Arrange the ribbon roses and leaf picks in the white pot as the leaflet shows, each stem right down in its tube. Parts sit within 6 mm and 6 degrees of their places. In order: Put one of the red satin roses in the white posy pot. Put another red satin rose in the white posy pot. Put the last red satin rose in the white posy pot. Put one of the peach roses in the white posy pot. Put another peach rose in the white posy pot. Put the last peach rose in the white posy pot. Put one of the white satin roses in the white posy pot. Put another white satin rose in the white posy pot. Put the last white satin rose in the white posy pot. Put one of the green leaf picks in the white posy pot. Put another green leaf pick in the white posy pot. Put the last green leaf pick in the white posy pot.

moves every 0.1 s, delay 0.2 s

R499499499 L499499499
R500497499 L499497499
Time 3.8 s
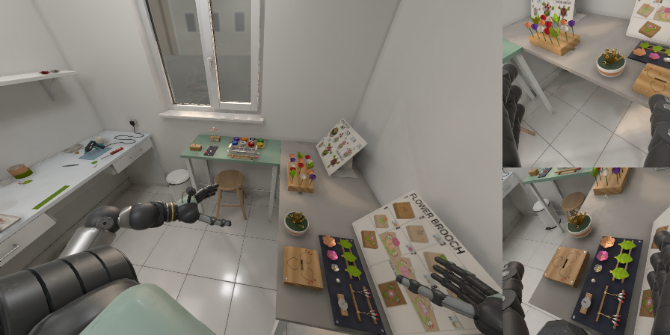C537 R603612290465544583593525526126t500425645i523574647m500574647r477574647e611613166 L471620349581536546543517411126t500576645i523426647m500426647r477426647e391620251 E529537

R500492499e500493500 L499493499e500493500
R499486499e499486500 L500486499e501486499
R499480499e499480500 L500480499e501480500
R499475499e501478500 L499475499e499478501
R500471499e503476501 L499472499e498477502
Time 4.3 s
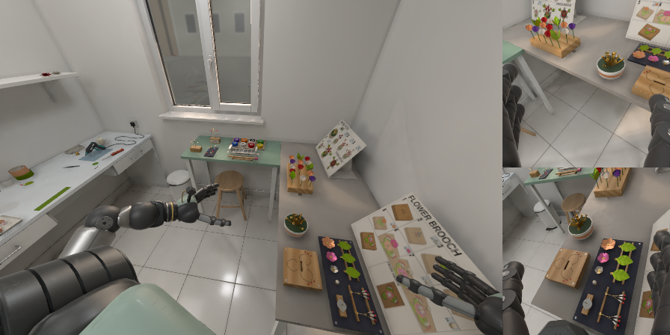C537 R603612290465544583593525526126t500425645i523574647m500574647r477574647e611614166 L471620349581536546543517411126t500576645i523426647m500426647r477426647e391621251 E529537

R500475499e502477500 L499475499e499478501
R499478499e500479500 L500478499e500479500
R499480499e499480500 L500479499e500479499
R499478499e500479500 L499478499e500479500
R499478499e500479500 L499479499e500479500
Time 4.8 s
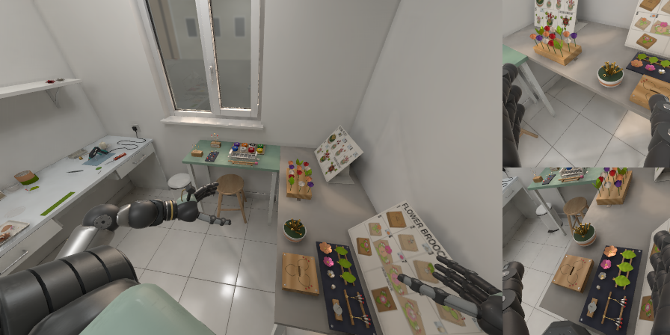C537 R603611290465544583593525526126t500425645i523574647m500574647r477574647e612613166 L471618349581536546543517411126t500576645i523426647m500426647r477426647e390621251 E529537

R499478499e500479500 L499478499e500479500
R500478499e500479500 L500478499e500479500
R500479499e500479499 L500479499e500479499
R499479499e500479499 L499479499e500479499
R499481499e498480499 L499481499e501480498
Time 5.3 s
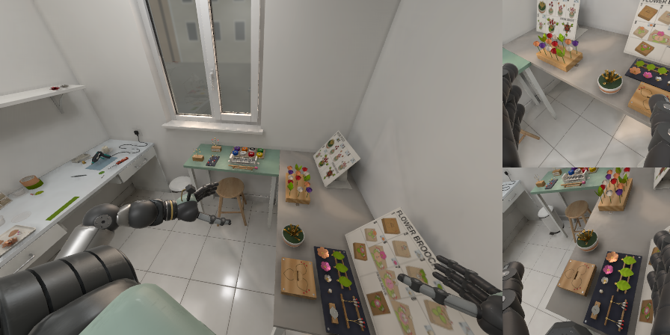C537 R603611290465544583593525526126t500425645i523574647m500574647r477574647e612613166 L471618349581536546543517411126t500576645i523426647m500426647r477426647e390621251 E529537

R499487499e496484499 L499487498e503483497
R499494499 Le502491497
L499498499
hold
hold
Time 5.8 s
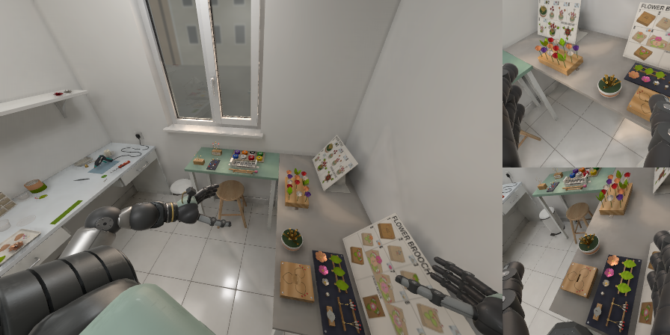C537 R603613290465544583593525526126t500425645i523574647m500574647r477574647e611613166 L471621349581536546543517411126t500576645i523426647m500426647r477426647e391620250 E529537

hold
hold
B500503497
B500508491
R499499499 B500514484
B500520476
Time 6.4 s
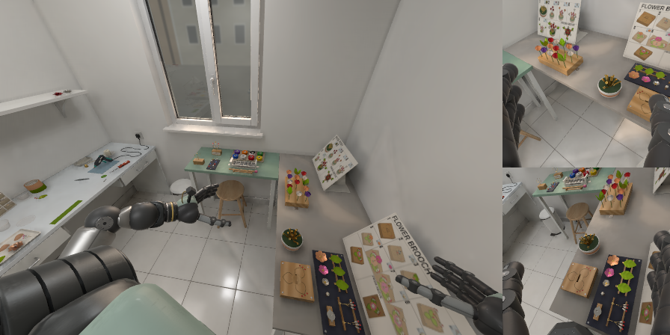C537 R603612290465544583593525526126t500425645i523574647m500574647r477574647e610613166 L471620349581536546543517411126t500576645i523426647m500426647r477426647e390620251 E529537

B501527469
B501532463
B502538457
B502543451
B503547446
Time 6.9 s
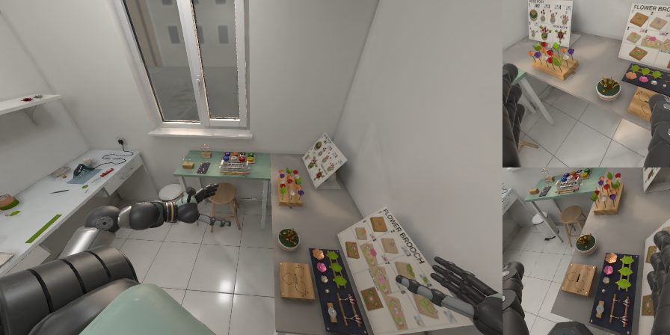C537 R603613290465544583593525526126t500425645i523574647m500574647r477574647e610613166 L471620349581536547543517412126t500576645i523426647m500426647r477426647e390620251 E529537

B503552439
B503555435
B504561429
B504563427
B504565425
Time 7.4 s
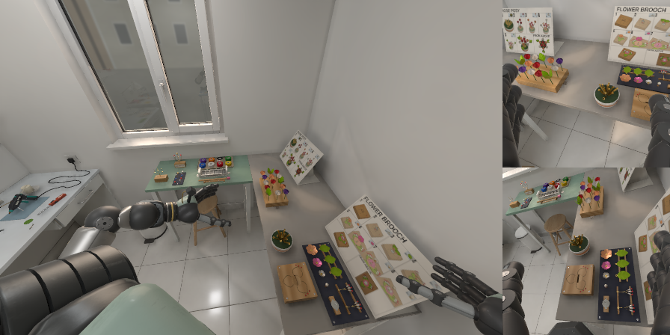C537 R603613290465544583593525526126t500425645i523574647m500574647r477574647e610613166 L471620349581536546543517411126t500576645i523426647m500426647r477426647e390620251 E529537

B505568422
B506570419
B506571416
B506572416
B506573416
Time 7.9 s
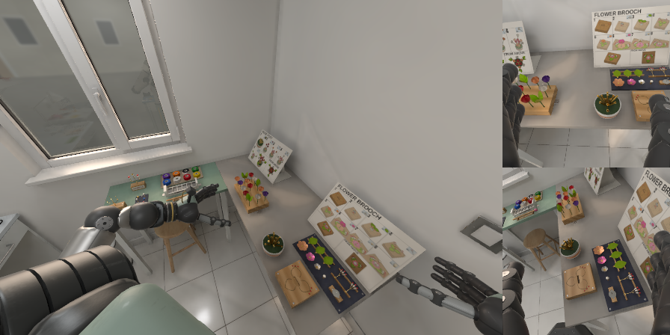C537 R603612290465544583593525526126t500425645i523574647m500574647r477574647e611613167 L471620349581536546543517411126t500576645i523426647m500426647r477426647e391620251 E529537

B505572417
B505571417
B505569420
R501500500 B505568421
B505566422
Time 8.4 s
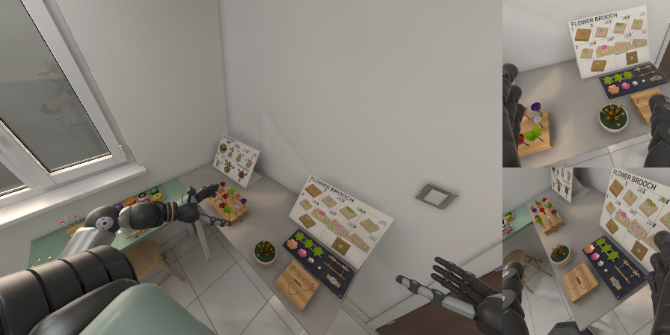C537 R603612290465544583593524526126t500425645i523574647m500574647r477574647e611613166 L471620349581536546543517411126t500576645i523426647m500426647r477426647e391620251 E530537

B505564425
B504560431
B503556436
B503553438
B503548444
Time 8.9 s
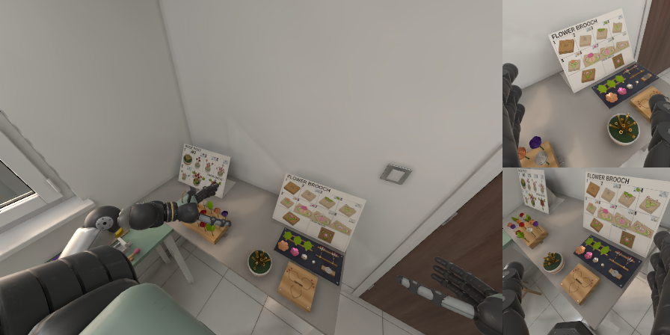C537 R603612290465544583593524526126t500425645i523574647m500574647r477574647e608613165 L471620349581536546543517411126t500576645i523426647m500426647r477426647e390620255 E529537

B502544449
B502538455
B501532462
B501527470
B501521476
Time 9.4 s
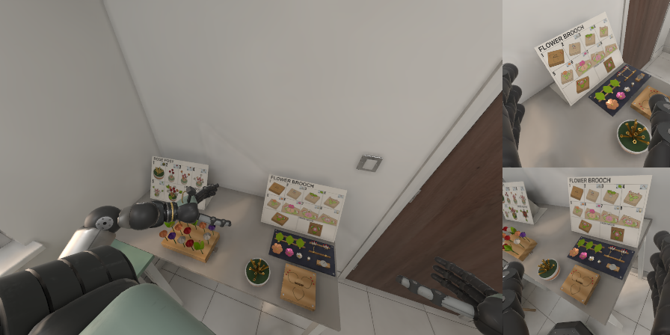C537 R603612290465544583593524526126t500425645i523574647m500574647r477574647e612613166 L471620349581536546543516411126t500576645i523426647m500426647r477426647e391620250 E530537

B500515482
B500508490
hold
hold
hold
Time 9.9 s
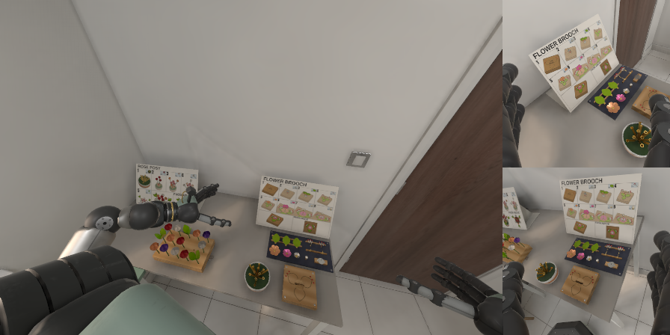C537 R603612289465544583593524526126t500425645i523574647m500574647r477574647e611613165 L471620349581536546543516411126t500576645i523426647m500426647r477426647e391620250 E530537

E512509
E536528
E563548
E575558
E564550
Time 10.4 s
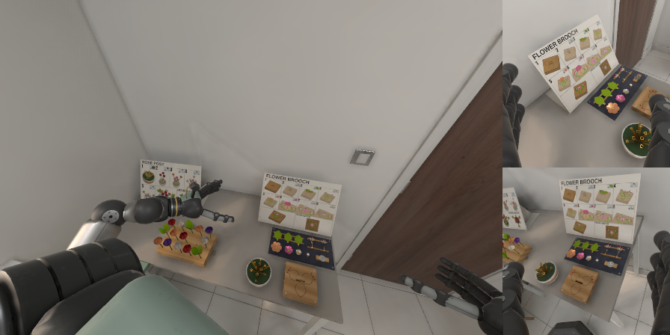C539 R606612285469544584594525522126t500425645i523574647m500574647r477574647e608612161 L477619350583536543539517410126t500576645i523426647m500426647r477426647e392619256 E532539

hold
hold
hold
hold
hold
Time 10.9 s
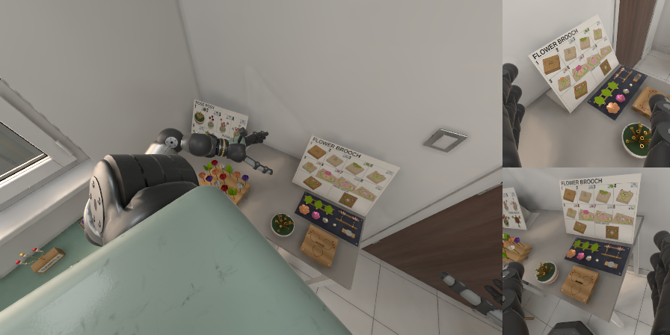C552 R618607255495544590597525494126t500425645i523574647m500574647r477574647e584607135 L513614354592536517512517402126t500576645i523426647m500426647r477426647e405614288 E549552

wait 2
Li500499500r500499500
Li500492496r500492496
Li500484492r500484492
Li500481489r500481489
Li500485491r500485491
Li500487491r500487491
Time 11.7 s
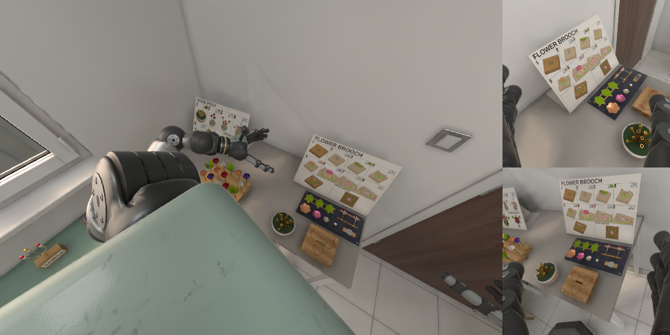C552 R618607254495544590597525493126t500425645i523574647m500574647r477574647e584607135 L514614354592536517511517402126t500576645i523419643m500426647r477419643e405614289 E549552

Li500490493r500490493
hold
hold
Li500498498r500498498
L502498498501501500500
L506497496502504500500
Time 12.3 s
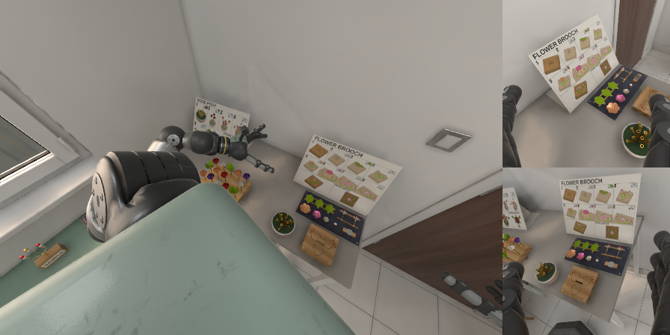C552 R618607254495544590597525493126t500425645i523574647m500574647r477574647e584607135 L514614354592536517511517402126t500576645i523399631m500426647r477399631e405614289 E549552

L511496493503507499500
L516495490504509499500
L520493487506512499500
L523491484508514499500
L524491481509516499500e503491532
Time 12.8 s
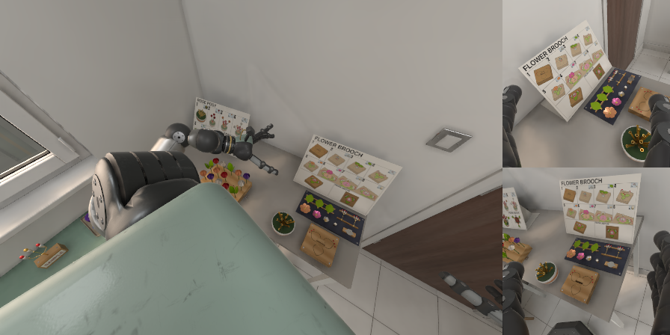C552 R618607254495544590597525493126t500425645i523574647m500574647r477574647e584607135 L520612351593535508500522402126t500576645i523399631m500426647r477399631e406614293 E549552

L524492477510519500500e503487536
L523493474511521500500e506485539
L521494473512522500500e508483540
L518497473513522501500e508480541
L513499472513523501500e509475541
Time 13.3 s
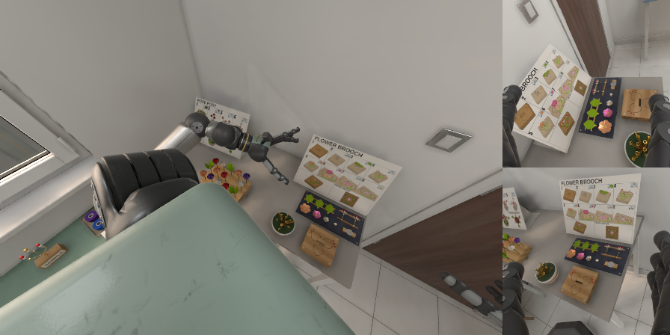C552 R618607254495544590597525493126t500425645i523574647m500574647r477574647e584607135 L533609339592535482468539414126t500576645i523399631m500426647r477399631e409609311 E549552

L507503473513524502500e508470540
L501506476514524503500e508464539
L495508481514523504500e507460536
L489510486514522504500e506455533
L482513492513521505500e504452528
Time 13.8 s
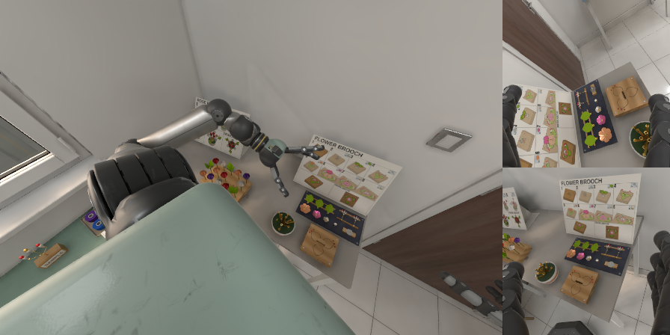C552 R618607254495544590597525493126t500425645i523574647m500574647r477574647e584607135 L538610325578545457438554443126t500576645i523399631m500426647r477399631e413595333 E549552

L476513498512519506500e503449523
L471511504511517507500e502447518
L466510510510515507500e500447512
L461508516510513508500e498447505
L457505519509510508500
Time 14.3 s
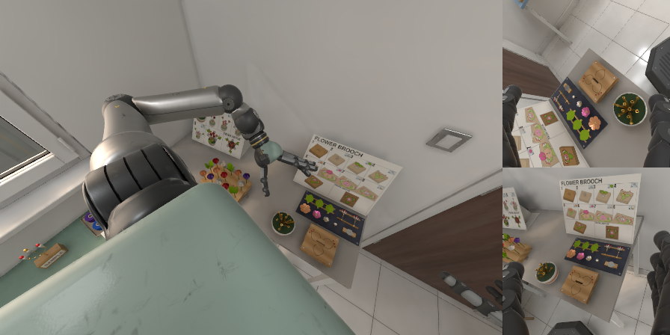C552 R618607254495544590597525493126t500425645i523574647m500574647r477574647e583607134 L526617323551565444417555488126t500576645i523399631m500426647r477399631e415568346 E549552

L456501521508508507500e494453493
L454498521506506507500e492458489
L455494520505504506500e491463486
L454492520505503505500e489463482
L456490518504501504500e489467480
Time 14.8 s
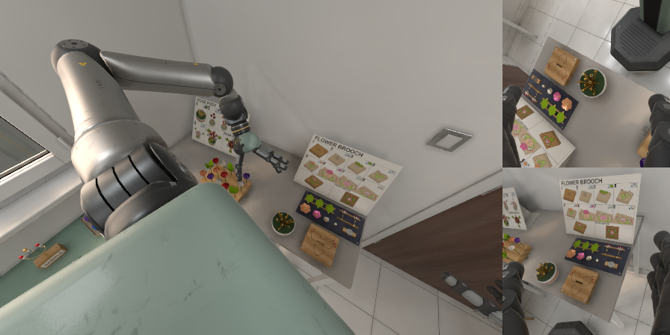C552 R618606254495544590597525493126t500425645i523574647m500574647r477574647e584607134 L503619335533578448411544509126t500576645i523399631m500426647r477399631e412539345 E549552

L458489516504499503500e490471478
L461488513503499502500e490474478
L464488510502498502500e491478479
L468489508502498501500e492482480
L473490506502498501500e492485481
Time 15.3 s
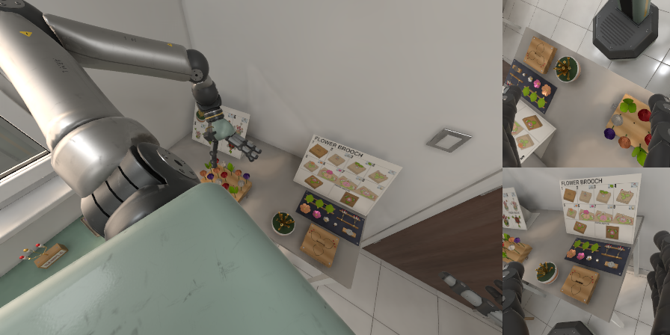C552 R618607254495544590597525493126t500425645i523574647m500574647r477574647e584607135 L480614344529583453409539512126t500576645i523399631m500426647r477399631e406521333 E549552

L477491503502498500500e494489483
L482492502501498500500
L487495501501499500500
L492497500501499500500
L496498500
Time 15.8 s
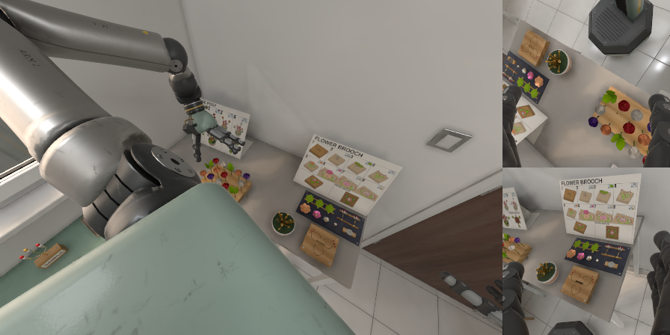C552 R618606254495544590597525493126t500425645i523574647m500574647r477574647e584607135 L468609347531585457408538509126t500576645i523399631m500426647r477399631e402513323 E549552

L498499499
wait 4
L499499498
hold
hold
L500500499i500498498r500498498
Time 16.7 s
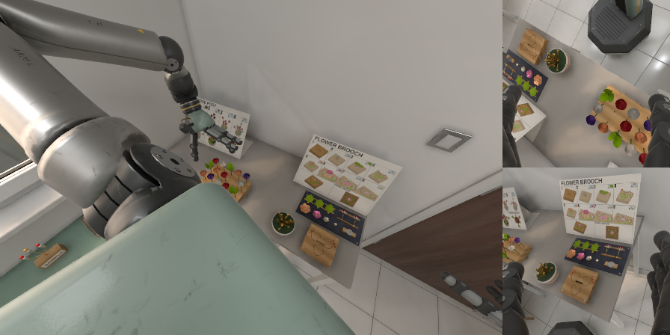C552 R618606254495544590597525493126t500425645i523574647m500574647r477574647e584607135 L466608347531585458408538509126t500576645i523399631m500426647r477399631e401512321 E549552

L499507504502503499500t500496500m500504500
L498515510505508498500t500493500m500507500
L498524514510516497500t500490500m500510500
L498531515514524496500t500489500m500510500
L499532512516529496500t500491500m500511500
L499530509517531496500t500492500m500511500
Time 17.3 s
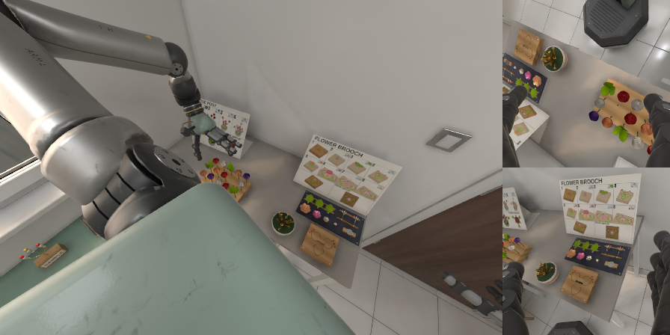C552 R618607254495544590597525493126t500425645i523574647m500574647r477574647e584607135 L466615351528588461411539524118t500569645i523400632m500433647r477400632e403514325 E549552

L499527507516531497500t500494500m500511500
L499527506515531498500t500494500m500511500
L500526505514531499500t500494499m500511500
L500526504513533500500t500493499m500511500
L500525504512532501500t500492499m500511500
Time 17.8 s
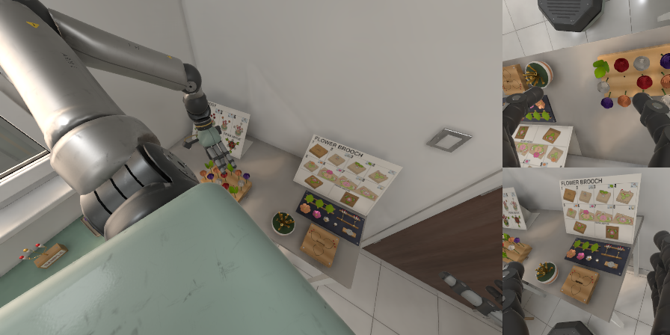C552 R618606254495544590597525493126t500425645i523574647m500574647r477574647e584607135 L465630357517595473439532573092t500558646i523400632m500448647r477400632e408518334 E549552

L500525504511532502500t500491500m500512500
L500526503511533503500t500491500m500505500
L500526502510533504500t500491500m500505500
L500528502509534505500t500491500
L500528502507533506500t500491500
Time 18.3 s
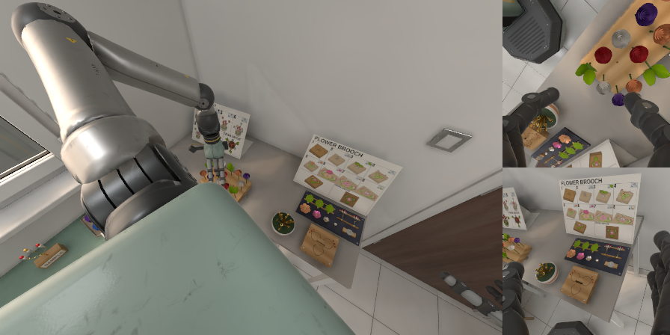C552 R618606254495544590597525493126t500425645i523574647m500574647r477574647e584607134 L465647360502599490500510599064t500547645i523400632m500465647r477400632e412527341 E549552

L500530502507533507500t500499500m500502500
L500531502506533508500t500494499i500499499m500511498r500499499
L500535501505532509500t500499500i500497497m500501500r500497497
L500536501504530509500t500495500m500498500
L500530500503521507500
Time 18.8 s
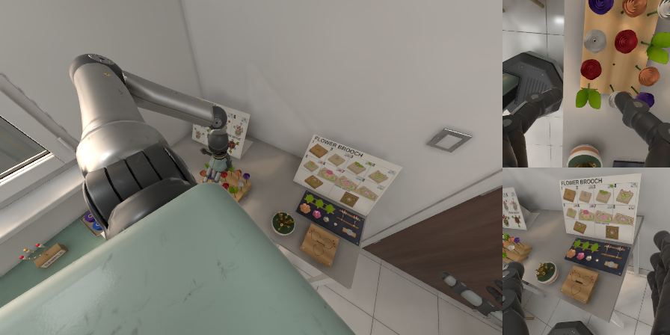C552 R618606254495544590597525493126t500425645i523574647m500574647r477574647e584607134 L465663362489599505559502581051t500539645i523400632m500470647r477400632e413549347 E549552

L500522500502511504500i500496496r500496496
L500511499502504502500i500497497
L500504498
L500499499500500500500
Li500497498
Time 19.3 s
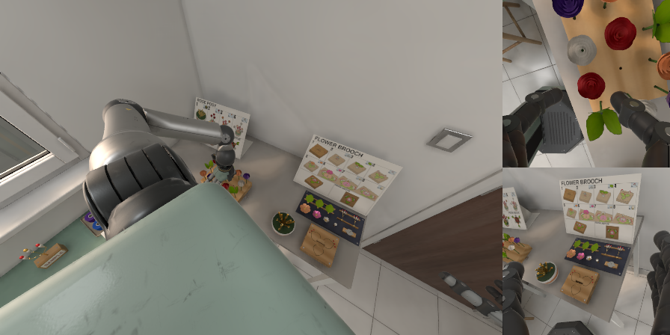C552 R618606254495544590597525493126t500425645i523574647m500574647r477574647e584607134 L465677363482597514582507557048t500534645i523400632m500468647r477400632e414571345 E549552

hold
Li500496497
Li500498498
hold
L500499500
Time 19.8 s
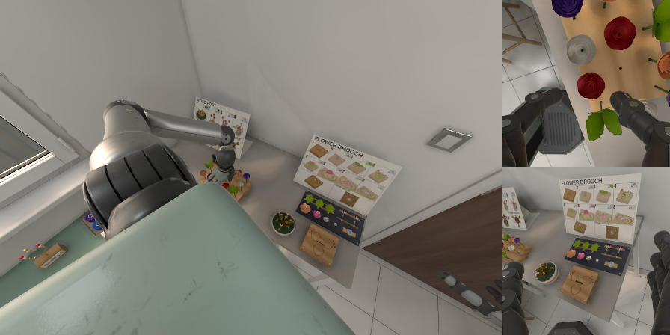C552 R618606254495544590597525493126t500425645i523574647m500574647r477574647e584607134 L465677363482597514582507557048t500534645i523398630m500468647r477400632e414571345 E549552

Li500498498
Li500497497
hold
hold
L500508499
L501517500
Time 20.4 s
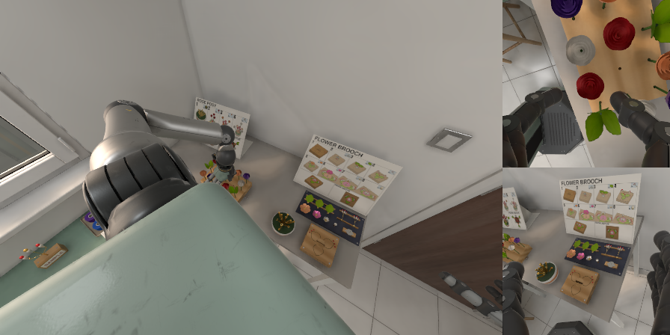C552 R618606254495544590597525493126t500425645i523574647m500574647r477574647e584607135 L465677363482597514582507557048t500534645i523400631m500468647r477400632e414572345 E549552

L501521500499500499500
L501520500t500498500i500498498m500502500r500497497
L500519500t500495500m500505500
L500514500500500500500t500491500m500509500
L499507500t500489500i500497497m500511500r500497497
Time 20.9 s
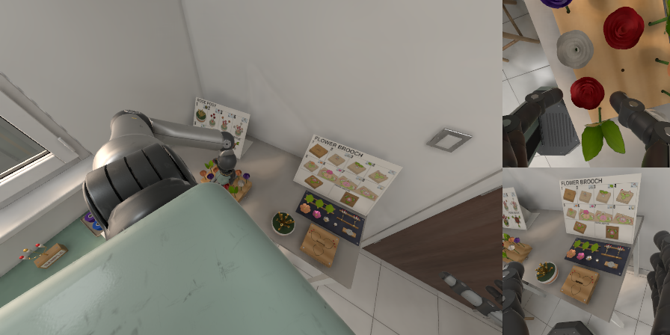C552 R618606254495544590597525493126t500425645i523574647m500574647r477574647e584607134 L466687363483598513582507557047t500533645i523400632m500469647r477400632e415578344 E549552

L500503499t500497499i500497497m500504499
Lt500493498i500499499m500509497r500499499
Lt500491497i500502502m500515495r500502502
L499499499t500489497i500505504m500516495r500505504
Li500506505r500506504
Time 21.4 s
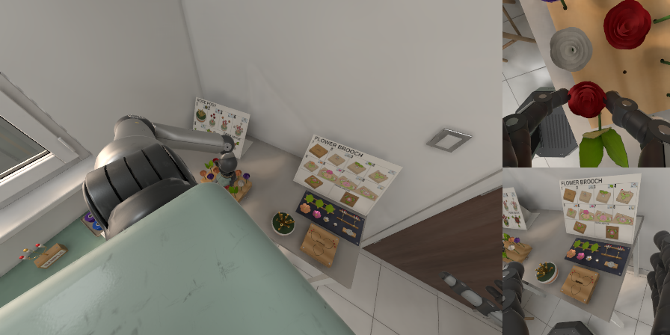C552 R618606254495544590597525493126t500425645i523574647m500574647r477574647e584607135 L466690363483598513582507557031t500526645i523402633m500477646r477402633e416581343 E549552

L499498499t500489497i500506504r500506504
L499490499i500505503r500506504
L499481499i500503502r500507504
L498472499r500507504
L498466501
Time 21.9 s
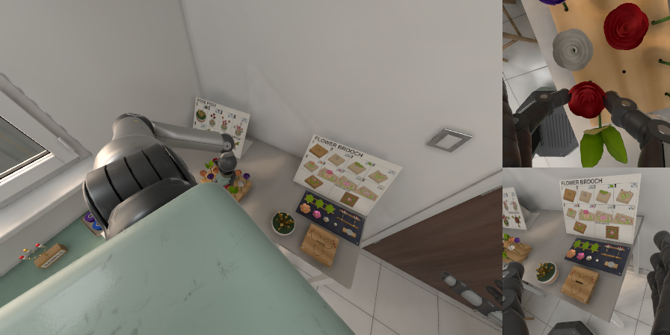C552 R618606254495544590597525493126t500425645i523574647m500574647r477574647e584607134 L466687363483598513582507557030t500525645i523413641m500478646r477410639e416580343 E549552

L501458506499500501500r500505503
L505454511
L506466509498499500500
L506481505
L506489501499499500500e505502503
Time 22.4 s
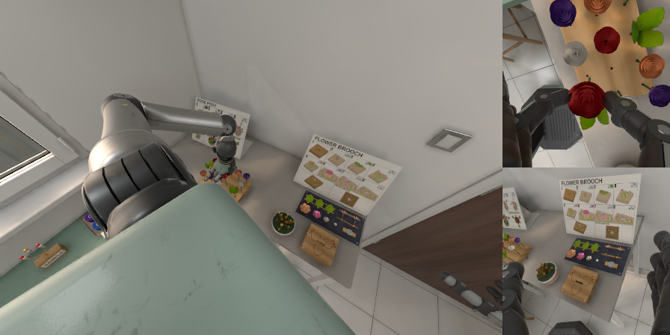C552 R618606254495544590597525493126t500425645i523574647m500574647r477574647e584607135 L467667367483598512582507557030t500525645i523413642m500478646r477418644e415568346 E549552

L506490500e507497505
L506490500500499500500e507494506
L506490500499499500500e506492506
L506490500e505493505
L506490501499499499500e506491505
